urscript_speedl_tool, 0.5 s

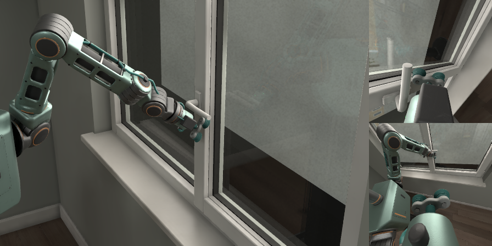R -414 427 968, 50 51 70, 82 -4 -57, 40. L 52 705 1478, 73 62 29, -53 78 -32, 40. Camera 1966, 0 42 91, 100 0 0

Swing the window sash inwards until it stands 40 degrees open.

speedl(in_tool([0.000, 0.000, -0.001, 0.00, 0.00, 0.00]), a=5) # right
rq_move(0) # right
speedl(in_tool([0.016, -0.037, -0.007, 0.01, -0.02, 0.03]), a=5) # left
rq_move(0) # left
